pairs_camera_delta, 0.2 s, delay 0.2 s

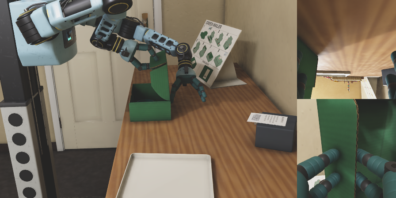R 18 -146 1351, 90 41 14, -43 85 31, 16, tips 19 -17 131, 19 16 132, -19 16 132, -19 -17 131. L 159 -6 1404, 2 88 -47, 100 -4 -2, 112, tips 18 66 131, 19 -66 131, -19 -65 131, -19 66 131. Base. Camera 534, -5 -94 -34

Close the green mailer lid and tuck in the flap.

R: position x=-12 y=+5 z=+1 rotation rx=-0.1 ry=-5.5 rz=+15.4 grip=+66 thumb thumb_x=-1 thumb_y=-40 thumb_z=-5 index index_x=+0 index_y=+26 index_z=-1 middle middle_x=+0 middle_y=+26 middle_z=-1 ring ring_x=+0 ring_y=-42 ring_z=-5 | L: position x=-1 y=+0 z=+0 rotation rx=+0.0 ry=+0.0 rz=+0.1 thumb thumb_x=+0 thumb_y=-1 thumb_z=+0 index index_x=+0 index_y=-6 index_z=-3 middle middle_x=+0 middle_y=-1 middle_z=+0 ring ring_x=+0 ring_y=+1 ring_z=+0
